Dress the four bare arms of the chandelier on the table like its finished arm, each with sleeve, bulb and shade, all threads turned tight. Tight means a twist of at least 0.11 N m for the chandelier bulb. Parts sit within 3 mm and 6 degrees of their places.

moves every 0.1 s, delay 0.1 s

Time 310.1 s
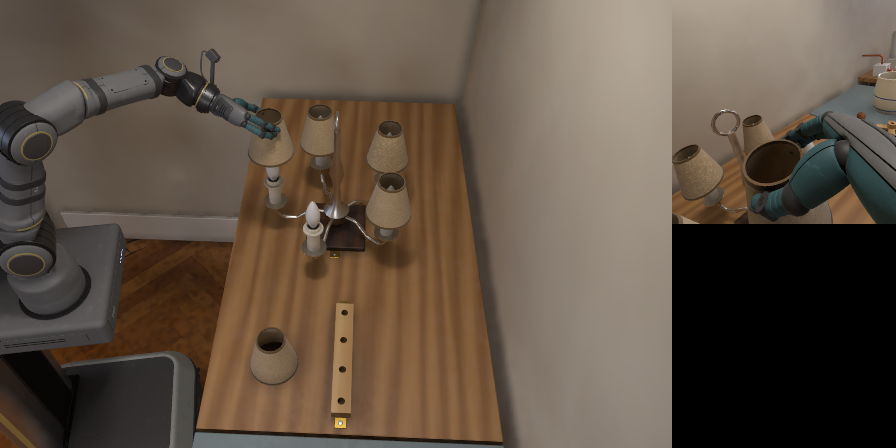C550 R462705498572558539548500412061t513507604i518580607m503579605e366667441

hold
hold
hold
R499505500500500499500
R498511501
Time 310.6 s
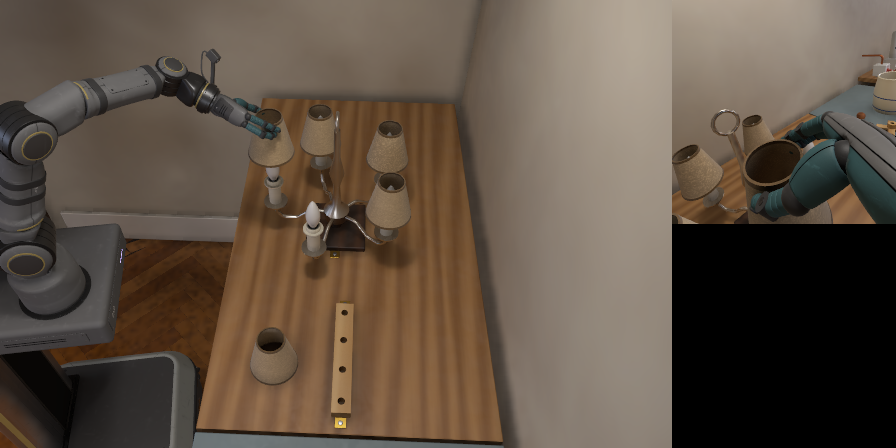C550 R463705498572558539548500412061t513507604i518580607m503579605e367667442

R498520501
R499526501501500499500
R500532500
R500536500
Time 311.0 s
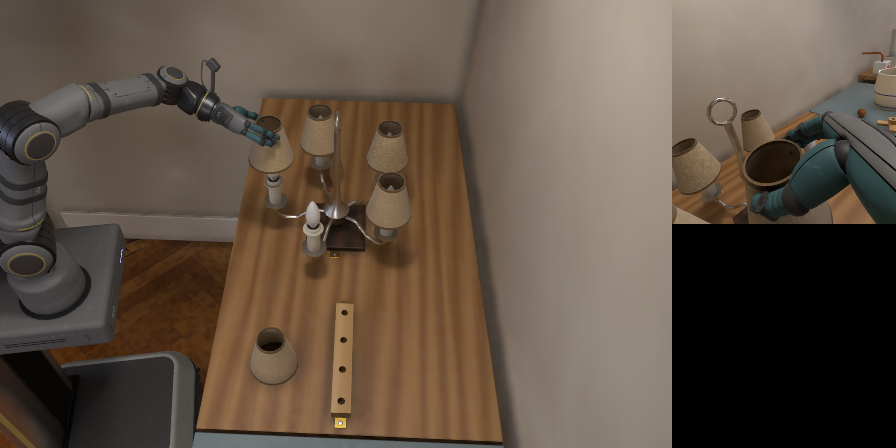C550 R462710498573557539548499412061t513507604i518580607m503579605e367667442

R500536499
R500534499
R500528499
R500522499
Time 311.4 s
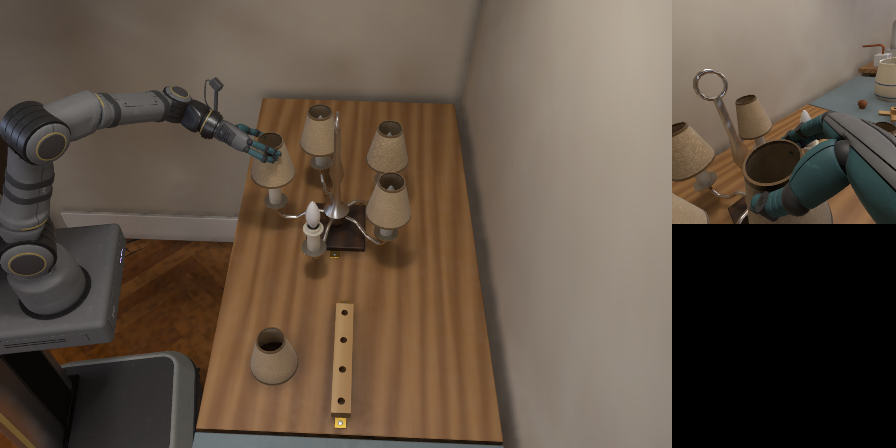C550 R462722498573556539547500412061t513507604i518580607m503579605e371669444

R500516499
R501511499
R501506499
hold
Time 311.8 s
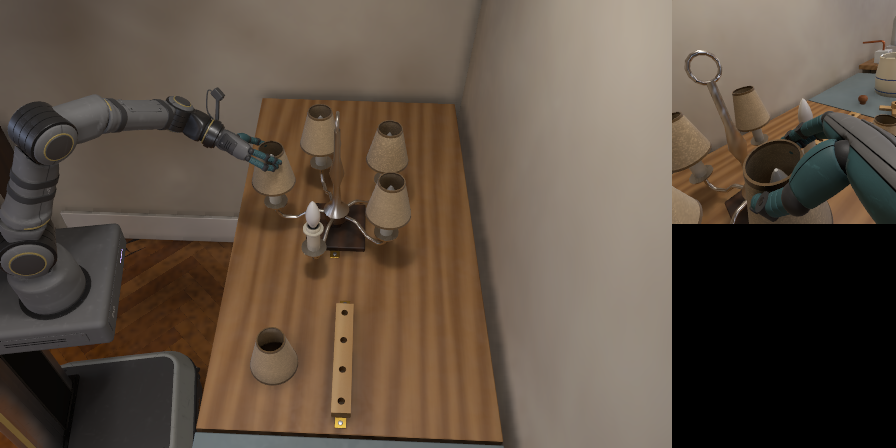C550 R462729498573556539548500412061t513507604i518580607m503579605e373670445

hold
R500500499t499505500m500495500
Rt500502500m500498500
R499499498t500499500i500501500m500501500
R499499498t500499500i500502500
R497497497t500498500i500502500m500502500
R493494495t500497500i500502499m500503500
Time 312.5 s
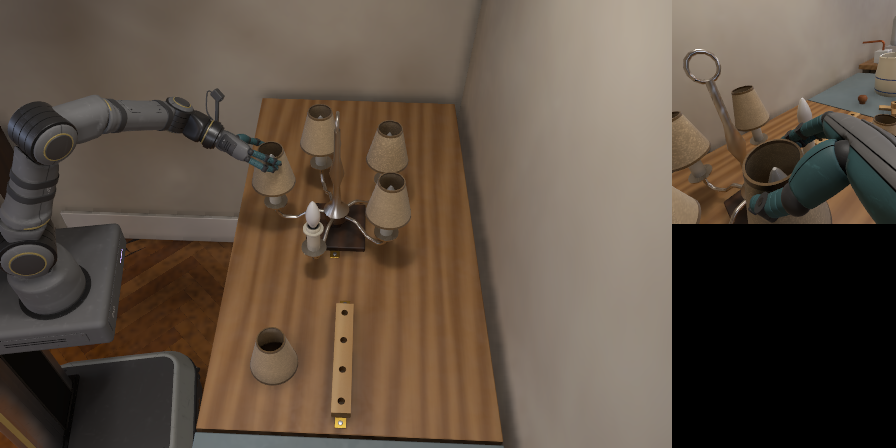C550 R461729498573556539548500412063t513505604i518581607m504581605e373670445

R484487490500501500500t500493500i500503499m500506500
R476482483500502501500t500485499i500505499m500508500
R473482470499504501500i500507498
R475487458499506501500
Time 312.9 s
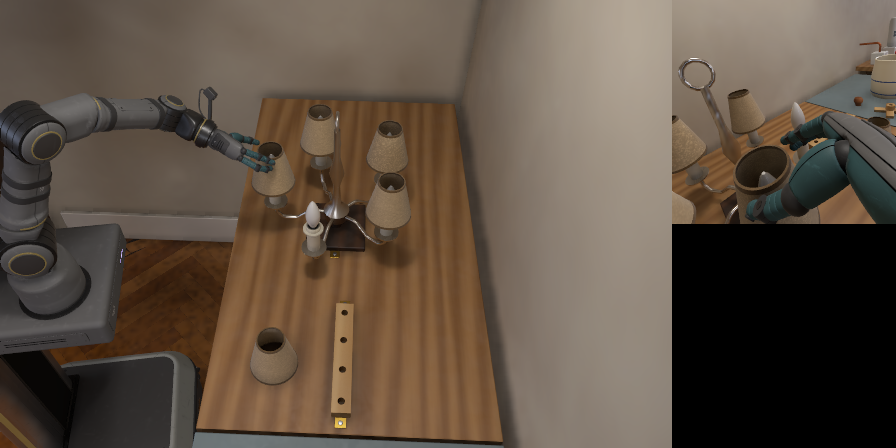C550 R457726495573556539547500412074t513498605i518583606m503586605e368668443

R482496446499509501500i500503499
R491504438500512501500
R499512434500513502500t499500500
R504516433500514502500i500501500
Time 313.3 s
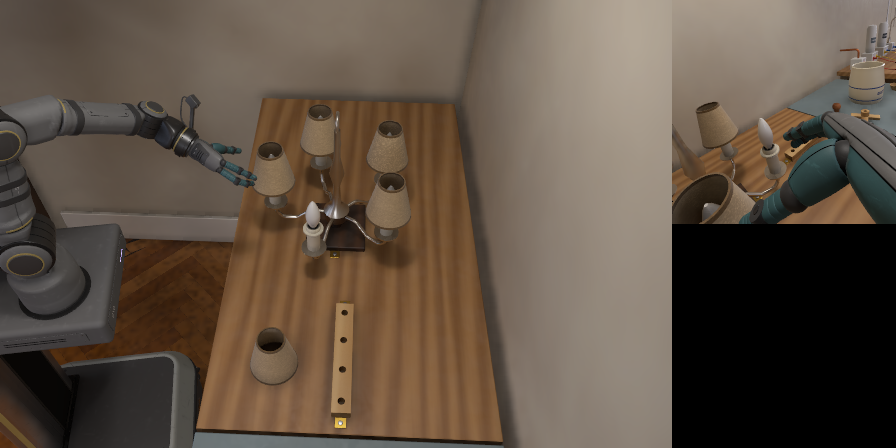C550 R450723479576557532539500408081t513490603i518588605m503589605e355664437

R507521434500514502500
R508523435499514502500
R508526436499513502500
R506528436499512502500
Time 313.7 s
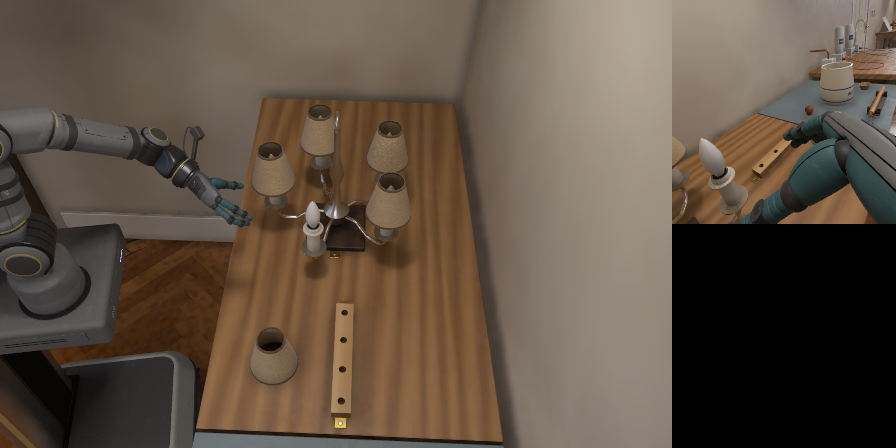C550 R452730457579559520524500403081t513490603i518588605m503589605e352664435

R505530437500511503500
R504531437500510503500
R503532438500509503500
R502534438499507503500
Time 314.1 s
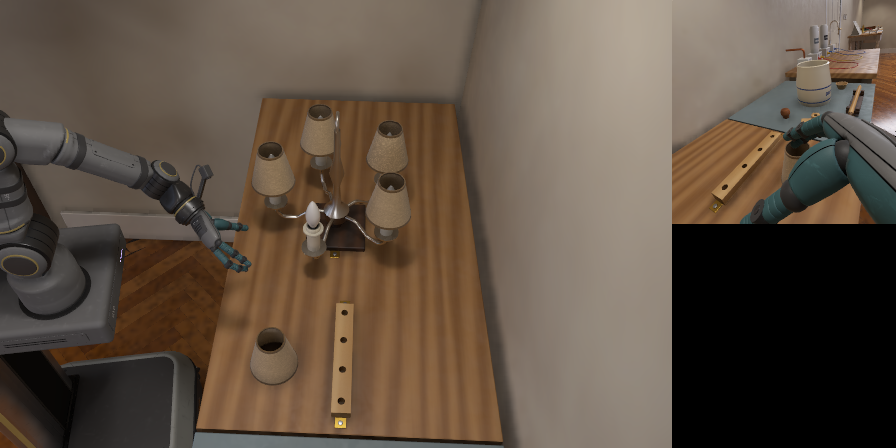C550 R454739435579561509511500401081t513490603i518588605m503589605e356664434

R502535439500507503500
R502535441500506503500
R502533447500506502500
R502530455500505502500
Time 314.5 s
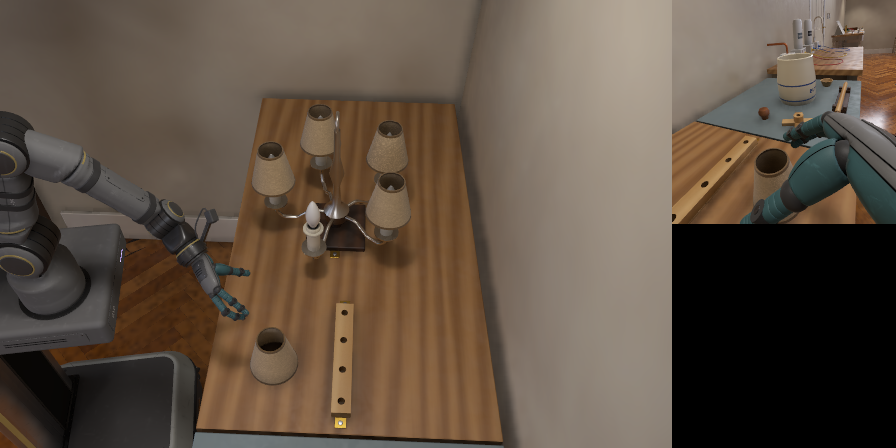C550 R454750417577563503504500400081t513490603i518588605m503589605e364665432

R503523468500504502500
R504517479500503502500
hold
R502504495
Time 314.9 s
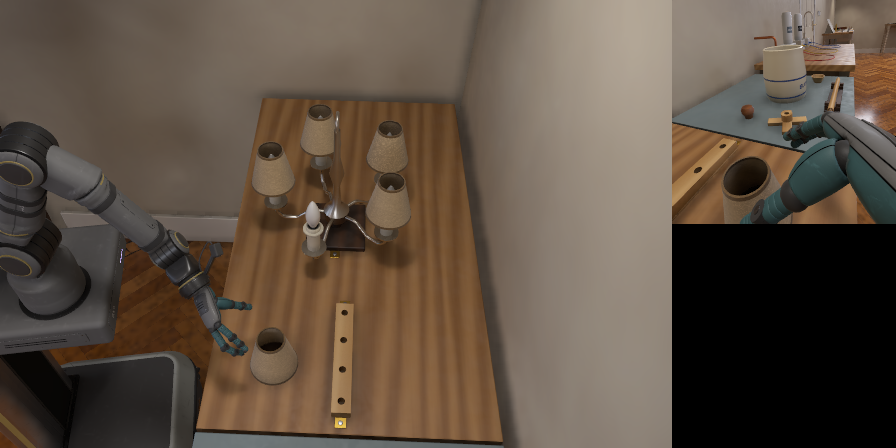C550 R455760402576565499498500400081t513490603i518588605m503589605e372668429

hold
hold
R500500500
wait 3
R501500501
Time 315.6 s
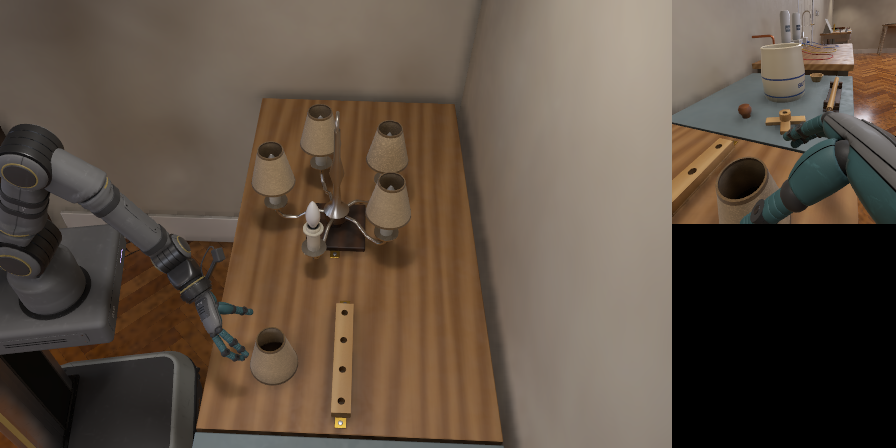C550 R455761401575566498497500400081t513490603i518588605m503589605e374669428

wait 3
R500500500
hold
hold
R512510500t500504501i500495501m500495500
R523520500i500495501
